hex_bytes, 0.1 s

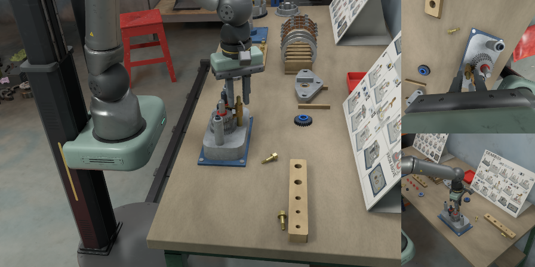R 45 521 932, 0 100 0, -97 0 -23, 26. Camera 638, -5 55 84, 100 9 0

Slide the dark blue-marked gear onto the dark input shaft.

8027E876F800800800C42
